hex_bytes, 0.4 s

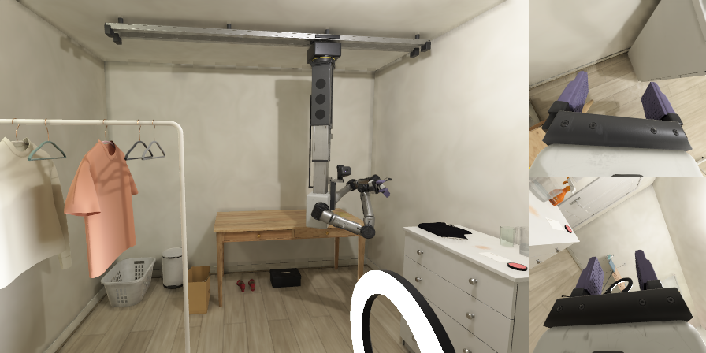R 840 265 1899, 50 -21 -84, -33 -94 5, 51. L 1091 411 2379, 61 74 -27, -40 0 -92, 85. Base. Camera 1498, 0 10 99, 100 0 0

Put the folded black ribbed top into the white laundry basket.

80080080080080080074180080080080080080018BB92A284B8
